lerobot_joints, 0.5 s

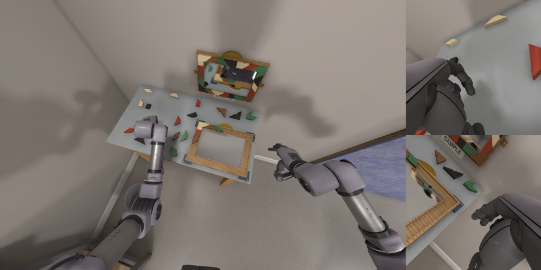R joints -7 56 128 -141 72 -148, 398 -303 140, 0 0 -100, 100 0 0, 96, tips 15 -12 123, 26 105 124, 5 106 125, -16 106 122, -40 102 103. L joints 17 -2 88 -16 -70 21, 574 297 41, 0 1 -100, -93 -36 0, 26, tips 15 -18 109, 23 -74 110, 5 -44 74, -11 -40 66, -27 -37 59. Torso joints 529. Base. Head 4 65. Camera 221 5 760, 42 3 -91, 7 -100 0
{"right_j1.pos": -7.2, "right_j2.pos": 56.2, "right_j3.pos": 127.5, "right_j4.pos": -141.2, "right_j5.pos": 72.1, "right_j6.pos": -147.9, "right_grip.pos": 100, "right_thumb_x.pos": 15.0, "right_thumb_y.pos": -12.0, "right_thumb_z.pos": 123.1, "right_index_x.pos": 25.9, "right_index_y.pos": 105.4, "right_index_z.pos": 124.4, "right_middle_x.pos": 5.0, "right_middle_y.pos": 106.3, "right_middle_z.pos": 125.3, "right_ring_x.pos": -16.1, "right_ring_y.pos": 106.2, "right_ring_z.pos": 121.7, "right_little_x.pos": -39.7, "right_little_y.pos": 102.0, "right_little_z.pos": 103.2, "left_j1.pos": 16.6, "left_j2.pos": -2.1, "left_j3.pos": 88.3, "left_j4.pos": -15.8, "left_j5.pos": -70.2, "left_j6.pos": 21.4, "left_grip.pos": 27, "left_thumb_x.pos": 15.3, "left_thumb_y.pos": -18.0, "left_thumb_z.pos": 108.5, "left_index_x.pos": 23.4, "left_index_y.pos": -74.4, "left_index_z.pos": 110.0, "left_middle_x.pos": 5.0, "left_middle_y.pos": -43.7, "left_middle_z.pos": 74.1, "left_ring_x.pos": -11.3, "left_ring_y.pos": -40.4, "left_ring_z.pos": 65.7, "left_little_x.pos": -27.0, "left_little_y.pos": -37.2, "left_little_z.pos": 59.5, "t1.pos": 528.7, "forward.pos": 0.0, "left.pos": 0.0, "turn_left.pos": 0.0, "pan.pos": 3.9, "tilt.pos": 65.3}

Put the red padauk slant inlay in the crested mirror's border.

{"right_j1.pos": -7.5, "right_j2.pos": 57.2, "right_j3.pos": 127.5, "right_j4.pos": -140.8, "right_j5.pos": 71.3, "right_j6.pos": -147.4, "right_grip.pos": 100, "right_thumb_x.pos": 15.0, "right_thumb_y.pos": -12.0, "right_thumb_z.pos": 123.1, "right_index_x.pos": 25.9, "right_index_y.pos": 105.4, "right_index_z.pos": 124.4, "right_middle_x.pos": 5.0, "right_middle_y.pos": 106.3, "right_middle_z.pos": 125.3, "right_ring_x.pos": -16.1, "right_ring_y.pos": 106.2, "right_ring_z.pos": 121.8, "right_little_x.pos": -39.7, "right_little_y.pos": 102.0, "right_little_z.pos": 103.2, "left_j1.pos": 16.6, "left_j2.pos": -2.5, "left_j3.pos": 88.2, "left_j4.pos": -16.3, "left_j5.pos": -70.2, "left_j6.pos": 21.5, "left_grip.pos": 27, "left_thumb_x.pos": 15.2, "left_thumb_y.pos": -17.8, "left_thumb_z.pos": 108.6, "left_index_x.pos": 23.3, "left_index_y.pos": -74.8, "left_index_z.pos": 109.9, "left_middle_x.pos": 5.0, "left_middle_y.pos": -43.7, "left_middle_z.pos": 74.2, "left_ring_x.pos": -11.5, "left_ring_y.pos": -40.4, "left_ring_z.pos": 65.8, "left_little_x.pos": -27.2, "left_little_y.pos": -37.1, "left_little_z.pos": 59.5, "t1.pos": 528.7, "forward.pos": 1.2, "left.pos": 39.1, "turn_left.pos": 7.9, "pan.pos": 3.9, "tilt.pos": 65.3}
